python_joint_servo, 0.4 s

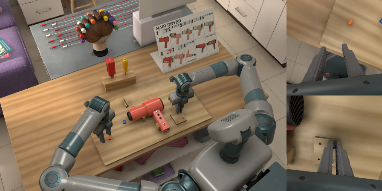R joints 76 46 -85 122 -101 91 -93, 501 -205 43, 0 -1 -100, -19 -98 1, 8. L joints 92 49 -83 116 -85 97 -92, 539 247 181, 0 0 -100, 35 -94 0, 38. Torso joints 664. Base. Camera -149 546 1502, 47 -36 -80, -61 -80 0
right.servo_j([1.328, 0.794, -1.485, 2.130, -1.766, 1.590, -1.620])
right.gripper.move(0.008)
left.servo_j([1.610, 0.858, -1.445, 2.023, -1.482, 1.694, -1.614])
left.gripper.move(0.038)
torso.move(0.664)
base.move(0.000, 0.000, 0.000)

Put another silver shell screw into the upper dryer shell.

right.servo_j([1.441, 0.756, -1.444, 2.088, -1.639, 1.654, -1.623])
right.gripper.move(0.000)
left.servo_j([1.608, 0.858, -1.446, 2.024, -1.485, 1.692, -1.615])
torso.move(0.665)
